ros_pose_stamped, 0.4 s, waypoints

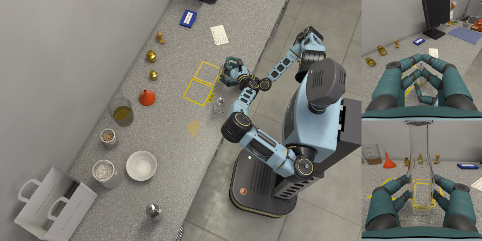R 428 -303 991, 99 -11 -9, -11 -99 0, 37, tips 19 -28 130, 19 25 131, -19 26 131, -19 -28 131. L 409 -275 1160, 54 -76 -36, -82 -57 0, 0, tips 19 6 130, 19 -7 131, -19 -7 130, -19 6 130. Camera 390 652 2669, 11 -36 -93, -97 -25 -2
right_pose: {position: {x: 0.4278, y: -0.3033, z: 0.9909}, orientation: {x: 0.738, y: -0.039, z: 0.673, w: 0.038}}
right_gripper: {position: 0.0375}
right_thumb: {thumb_x: 0.0186, thumb_y: -0.0284, thumb_z: 0.1299}
right_index: {index_x: 0.0186, index_y: 0.0253, index_z: 0.1305}
right_middle: {middle_x: -0.0186, middle_y: 0.0258, middle_z: 0.1307}
right_ring: {ring_x: -0.0186, ring_y: -0.0282, ring_z: 0.1307}
left_pose: {position: {x: 0.4089, y: -0.2752, z: 1.1600}, orientation: {x: 0.731, y: -0.381, z: 0.503, w: 0.261}}
left_gripper: {position: 0.0000}
left_thumb: {thumb_x: 0.0185, thumb_y: 0.0065, thumb_z: 0.1304}
left_index: {index_x: 0.0186, index_y: -0.0066, index_z: 0.1306}
left_middle: {middle_x: -0.0186, middle_y: -0.0074, middle_z: 0.1298}
left_ring: {ring_x: -0.0186, ring_y: 0.0064, ring_z: 0.1302}

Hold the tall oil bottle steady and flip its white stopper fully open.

right_pose: {position: {x: 0.4279, y: -0.3035, z: 0.9899}, orientation: {x: 0.738, y: -0.040, z: 0.672, w: 0.037}}
right_gripper: {position: 0.0230}
right_thumb: {thumb_x: 0.0185, thumb_y: -0.0036, thumb_z: 0.1213}
right_index: {index_x: 0.0186, index_y: -0.0131, index_z: 0.1107}
right_middle: {middle_x: -0.0186, middle_y: -0.0142, middle_z: 0.1098}
right_ring: {ring_x: -0.0186, ring_y: 0.0127, ring_z: 0.1107}
left_pose: {position: {x: 0.4158, y: -0.2841, z: 1.1977}, orientation: {x: 0.732, y: -0.381, z: 0.502, w: 0.261}}
left_thumb: {thumb_x: 0.0185, thumb_y: 0.0046, thumb_z: 0.1296}
left_index: {index_x: 0.0186, index_y: -0.0030, index_z: 0.1293}
left_middle: {middle_x: -0.0186, middle_y: -0.0053, middle_z: 0.1289}
left_ring: {ring_x: -0.0186, ring_y: 0.0038, ring_z: 0.1292}
